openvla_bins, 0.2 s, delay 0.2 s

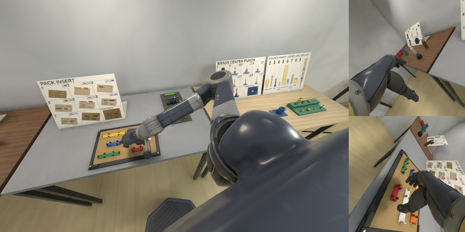R -203 151 615, -6 45 89, -99 7 -10, 73, tips 15 3 124, 21 91 126, 4 91 126, -13 91 121, -27 91 108. L -616 254 272, -35 52 78, 86 51 4, 96, tips 15 12 123, 21 -106 124, 4 -106 125, -13 -107 122, -28 -104 102. Base. Head -40 48. Camera 628, 0 -67 -74

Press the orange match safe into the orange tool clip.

128 128 128 128 128 128 216 128 123 128 129 133 128 129 132 128 128 115 126 128 123 129 128 128 128 128 128 128 255 128 128 128 128 128 128 128 128 128 128 128 128 128 128 128 128 128 128 128 128
